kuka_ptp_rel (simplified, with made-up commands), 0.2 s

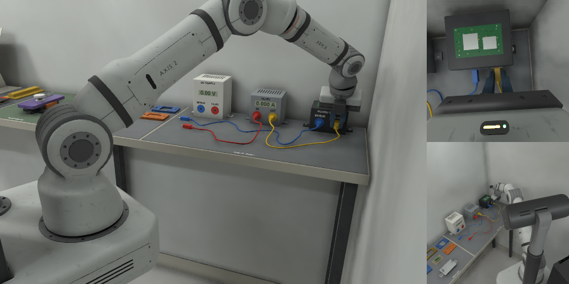R joints 12 52 64 22 46 -52, 817 -103 43, 37 19 -91, 45 -89 0, 13. Torso joints 412. Base. Camera -165 -600 399, 63 67 -38, 73 -68 1

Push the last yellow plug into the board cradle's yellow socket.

PTP_REL {A1 0.00, A2 0.03, A3 -0.05, A4 -0.01, A5 0.02, A6 0.01}
GRIP(25.9)
